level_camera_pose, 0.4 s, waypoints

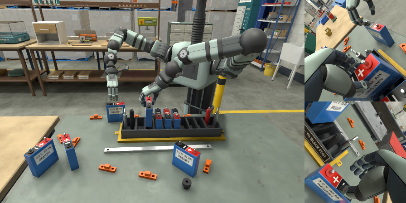R -187 418 829, 0 100 0, 18 0 -98, 33, tips 12 16 104, 17 62 106, 4 62 106, -11 62 102. L -9 391 718, -1 99 12, 100 1 5, 24, tips 14 -21 105, 20 -57 105, 4 -58 105, -10 -58 102. Base. Camera 572, 1 47 88, 100 -2 0
R453604457500600500518500402033t500500500i500500500m500500500r500500500 L498598429499599512600501505024t500500500i500500500m500500500r500500500 B500500500

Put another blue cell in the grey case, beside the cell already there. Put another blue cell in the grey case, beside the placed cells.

R453616458500600500518500402039t500497500i500503500m500503500r500503500 L499603428499600509600500505009t504464482i497523491m500511495r500506499
